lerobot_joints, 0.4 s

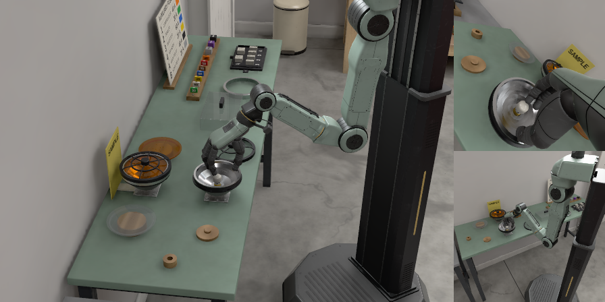R joints 16 -1 128 3 -88 -2, 522 -98 100, 3 1 -100, 97 -22 3, 49, tips 20 23 148, 28 93 151, 5 91 149, -16 91 145. Torso joints 666. Base. Camera 1364 1588 1404, -38 -75 -55, -89 45 -1
{"j1.pos": 16.3, "j2.pos": -1.3, "j3.pos": 127.6, "j4.pos": 2.8, "j5.pos": -87.9, "j6.pos": -2.5, "grip.pos": 43, "thumb_x.pos": 19.6, "thumb_y.pos": 23.4, "thumb_z.pos": 148.4, "index_x.pos": 27.8, "index_y.pos": 93.1, "index_z.pos": 150.6, "middle_x.pos": 4.7, "middle_y.pos": 90.5, "middle_z.pos": 149.2, "ring_x.pos": -16.2, "ring_y.pos": 91.3, "ring_z.pos": 145.3, "t1.pos": 666.3, "forward.pos": 0.0, "left.pos": 0.0, "turn_left.pos": 0.0}

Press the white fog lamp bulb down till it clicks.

{"j1.pos": 15.8, "j2.pos": 1.6, "j3.pos": 129.4, "j4.pos": 1.9, "j5.pos": -94.0, "j6.pos": -2.2, "grip.pos": 68, "thumb_x.pos": 19.6, "thumb_y.pos": 7.2, "thumb_z.pos": 148.4, "index_x.pos": 27.5, "index_y.pos": 104.2, "index_z.pos": 149.8, "middle_x.pos": 4.7, "middle_y.pos": 103.3, "middle_z.pos": 149.3, "ring_x.pos": -16.2, "ring_y.pos": 104.0, "ring_z.pos": 145.2, "t1.pos": 666.7, "forward.pos": 0.1, "left.pos": 0.0, "turn_left.pos": 0.0}
